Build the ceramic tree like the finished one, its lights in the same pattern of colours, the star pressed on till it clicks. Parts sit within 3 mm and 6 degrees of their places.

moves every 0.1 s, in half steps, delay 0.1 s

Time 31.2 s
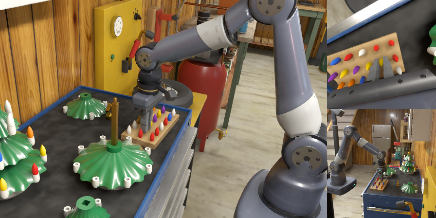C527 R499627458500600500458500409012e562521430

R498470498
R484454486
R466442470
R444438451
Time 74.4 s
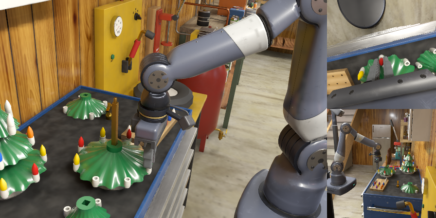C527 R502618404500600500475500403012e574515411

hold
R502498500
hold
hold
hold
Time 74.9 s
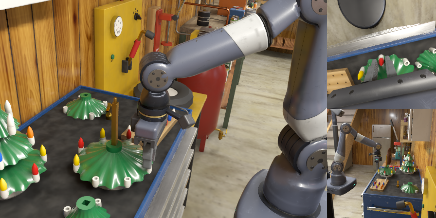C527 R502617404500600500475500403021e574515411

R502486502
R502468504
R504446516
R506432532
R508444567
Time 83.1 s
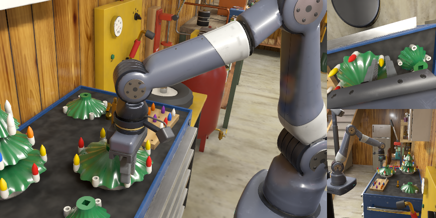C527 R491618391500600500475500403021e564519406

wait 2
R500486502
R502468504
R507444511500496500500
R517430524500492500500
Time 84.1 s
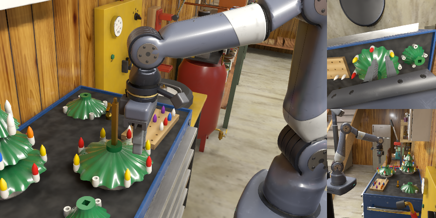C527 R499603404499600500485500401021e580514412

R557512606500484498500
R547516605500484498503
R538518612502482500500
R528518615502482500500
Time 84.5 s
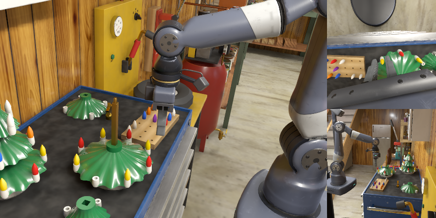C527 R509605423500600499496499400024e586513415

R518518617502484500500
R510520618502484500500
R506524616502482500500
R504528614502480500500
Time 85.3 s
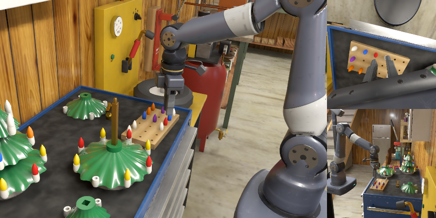C527 R515616468500600499523499403024e577516428

R501514506
R500504502
hold
hold
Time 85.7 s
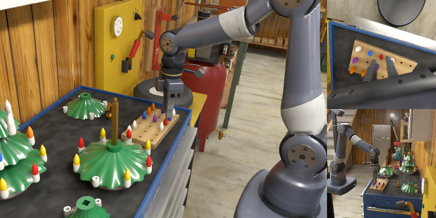C527 R515619471500600499526499403024e574517431

R502506500
R500514500
R500528500
R500534500
R500528500
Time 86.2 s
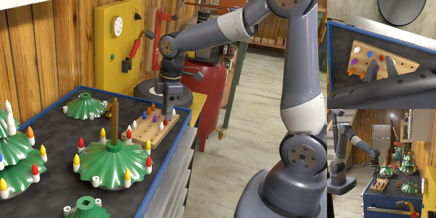C527 R515624471500600499526499403024e572518432

R500520500
hold
hold
R502498500500498500483
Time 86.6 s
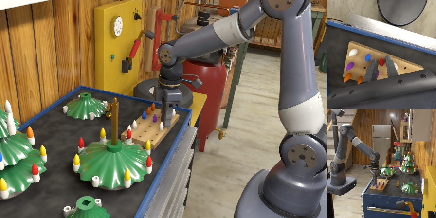C527 R514628471500600499526499403024e570519433

hold
hold
hold
hold
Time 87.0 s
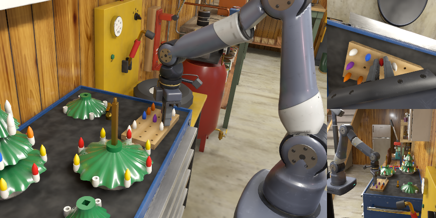C527 R514627471500600499527499404012e570519433

hold
R502500500500502500495
hold
hold
R502488500
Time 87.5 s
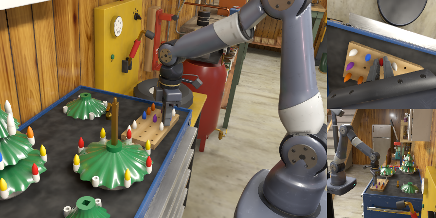C527 R514627471500600500526499403012e570519433

R502472498
R498450484
R495436462
R494434432
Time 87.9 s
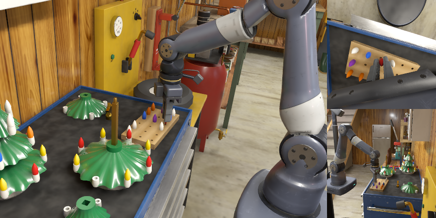C527 R514620468500600500526500403012e575516429

R491442408500498500500
R489452393
R488460389
R486468389
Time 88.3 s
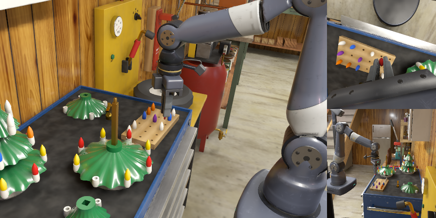C527 R511608448500600501527500404012e583513420

R482470387
R476468388
R469466393
R457464398
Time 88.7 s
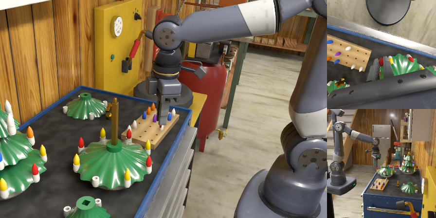C527 R508602427500600501527500404012e585513416

R448462402
R435460411
R424462421
R417472430
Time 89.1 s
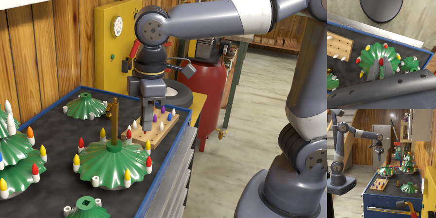C527 R496594406500600500527500404012e578514412

R416492440500500502500
R428530453
R443566465
R465582478
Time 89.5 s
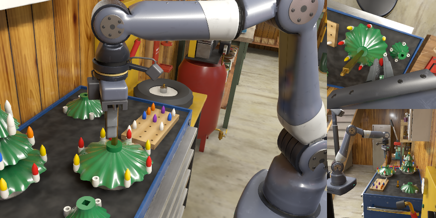C527 R477595392500600501527501404012e557522406

R485582490
R498560498
R500538500
R502516502
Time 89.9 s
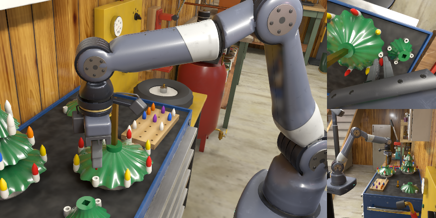C527 R473610389500600500527500404012e553525405

hold
hold
hold
hold
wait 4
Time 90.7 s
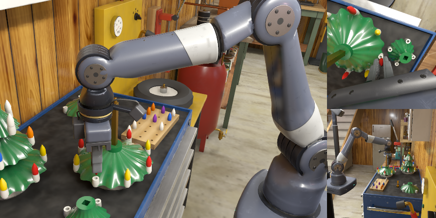C527 R473612390500600500527500404012e552525404

R502502502
R500506504
R500508504
R500510504
R500510502
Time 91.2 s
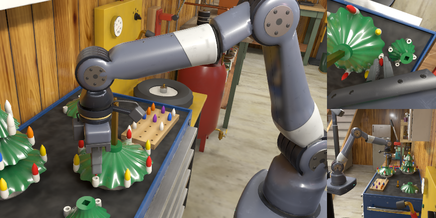C527 R473613390500600500527500404012e551526405

R502510502
R502510502
R502510502
R502510502
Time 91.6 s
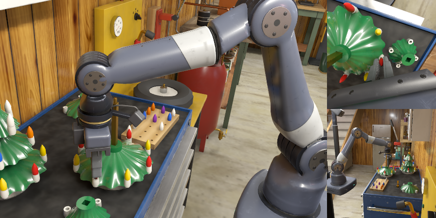C527 R473616390500600500527500404012e551526404

R502512502
R502514502
R502516502
R502518502
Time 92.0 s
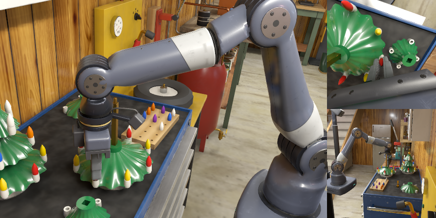C527 R473617390499600500527500404012e550527404

R502520502
R502518502
hold
hold
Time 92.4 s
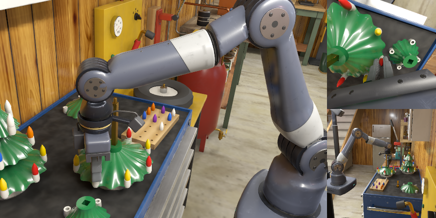C527 R473618390499600500527501404012e550527404

R502506502
R502500502500500498510
R502498502500500500509
hold
hold
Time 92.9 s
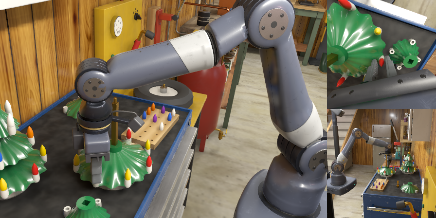C527 R473618390500600500527501404022e550527404

hold
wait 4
R502486500
R502470502
R501442506
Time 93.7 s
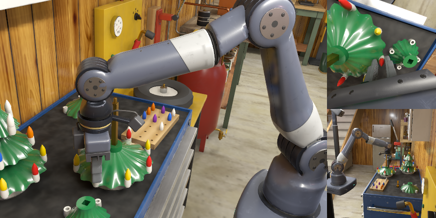C527 R473617390500600500527501404021e550527404

R496422513500500500503
R482414532498500502500
R469426556499500504504
R456456582499500504500
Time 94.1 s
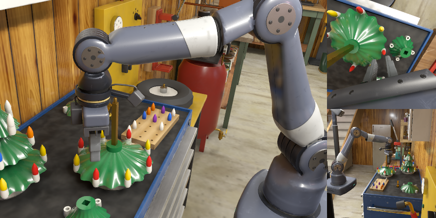C527 R470601395498600500527500404028e553525408

R450490599499500504504
R453510609497500508500
R465516609498500514504
R478516612496502519500
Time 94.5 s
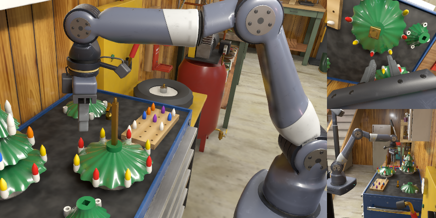C527 R461598413495600498527500404032e548528414

R483516611496502519504
R487514610496502521500
R491514608495502521503
R495514607495502521500
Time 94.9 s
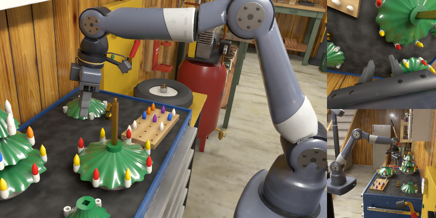C527 R456602440480598495526500403043e549528426

R496516611495502523504
R497514605495502523500
R499512605495502523503
R499514605495502525500
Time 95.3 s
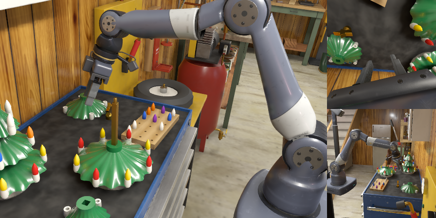C527 R455606463464593491524500403050e551529437

R497516603495502525504
R494514599493502527500
R494514595494502529500
R492512582494502529500
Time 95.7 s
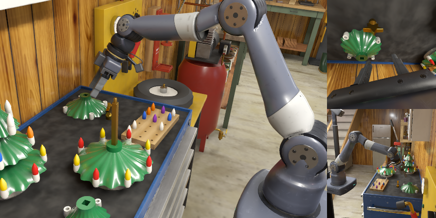C527 R454609485447584487523500403054e551534449

R489512562493502527500
R490508535495502521500
R494504515496502515503
R498500502499502508500
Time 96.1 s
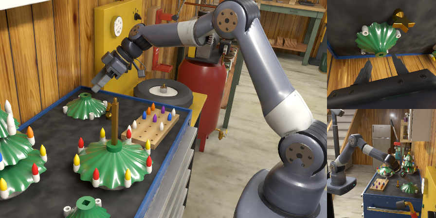C527 R451612496434573485522499402054e551538455

hold
hold
hold
hold
hold
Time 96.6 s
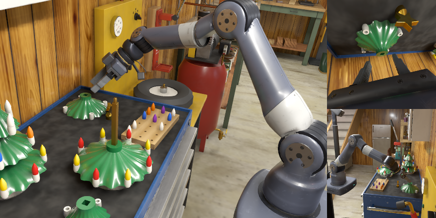C527 R451612497431571485521500402057e551538455

hold
hold
R502498498
hold
R502498498
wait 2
R498504496
R489512493
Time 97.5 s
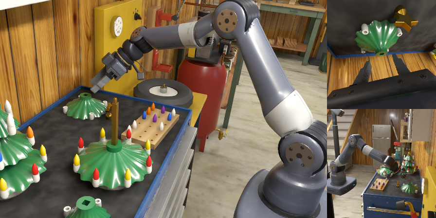C527 R451612496431571485521500402057e550538455

R479524491
R470532490
R475528491
R483518494
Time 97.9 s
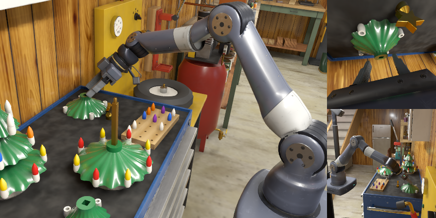C527 R446617495431571485521500402057e547541455

R494506497
R500502498
hold
R502498500500500500472
